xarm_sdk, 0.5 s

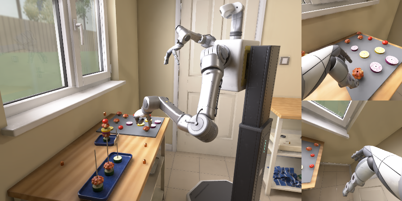R 559 -58 430, 0 0 -100, 100 0 0, 104, tips 9 -10 133, 25 112 135, 7 113 135, -11 113 131. L 440 368 71, 10 -41 -91, -97 -23 0, 42, tips 12 -11 134, 17 -90 136, 7 -47 80, -11 -44 71. Base. Camera -397 1192 536, 67 -70 -26, -73 -69 -1
right.set_servo_cartesian([558.9, -58.5, 429.6, -179.9, 0.1, 90.0])
right.set_gripper_position(850)
right.move_thumb(8.8, -10.0, 133.1)
right.move_index(24.9, 112.2, 134.9)
right.move_middle(6.5, 112.7, 135.3)
right.move_ring(-11.4, 113.1, 131.3)
left.set_servo_cartesian([439.9, 368.2, 71.0, -179.9, -25.0, -77.0])
left.set_gripper_position(345)
left.move_thumb(12.0, -10.6, 133.9)
left.move_index(16.6, -90.4, 135.6)
left.move_middle(7.0, -47.3, 80.0)
left.move_ring(-11.0, -43.7, 71.2)
base.move(0.0, 0.0, 0.0)

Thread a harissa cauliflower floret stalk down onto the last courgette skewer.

right.set_servo_cartesian([559.3, -58.6, 429.4, -179.9, 0.1, 90.0])
left.set_servo_cartesian([442.3, 353.1, 38.6, -179.9, -25.0, -77.1])
left.set_gripper_position(272)
left.move_thumb(13.3, -15.1, 133.9)
left.move_index(16.6, -81.3, 135.6)
left.move_middle(7.0, -47.4, 80.1)
left.move_ring(-11.0, -43.8, 70.5)
